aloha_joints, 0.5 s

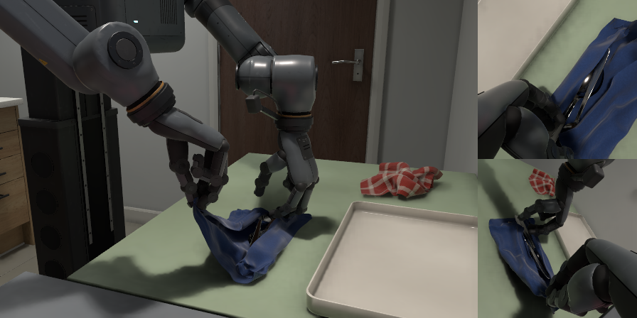R joints -66 105 18 136 41 -10 28, 364 -294 116, 0 0 -100, 75 66 0, 0, tips 16 41 124, 24 48 123, 6 51 126, -14 43 56. L joints 43 8 -65 88 43 -94 60, 412 -108 51, -58 16 -80, -77 22 61, 32, tips 16 -23 124, 26 -71 125, 6 -71 124, -13 -41 67. Torso joints 725. Base. Camera 641 -837 333, -36 90 -26, 93 37 0
[0.758, 0.147, -1.133, 1.527, 0.749, -1.647, 1.052, 0.33, 0.016, -0.023, 0.124, 0.026, -0.071, 0.125, 0.006, -0.071, 0.124, -0.013, -0.041, 0.067, -1.149, 1.840, 0.306, 2.368, 0.711, -0.167, 0.490, 0.00, 0.016, 0.041, 0.124, 0.024, 0.048, 0.123, 0.006, 0.051, 0.126, -0.014, 0.043, 0.056, 0.725, 0.000, 0.000, 0.000]

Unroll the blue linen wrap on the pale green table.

[0.760, 0.183, -1.185, 1.571, 0.775, -1.619, 1.104, 0.33, 0.017, -0.022, 0.124, 0.025, -0.071, 0.125, 0.006, -0.071, 0.124, -0.013, -0.041, 0.066, -1.148, 1.839, 0.305, 2.368, 0.710, -0.167, 0.491, 0.00, 0.023, 0.082, 0.102, 0.023, 0.032, 0.115, 0.006, 0.029, 0.113, -0.013, 0.042, 0.057, 0.725, 0.000, 0.000, 0.000]
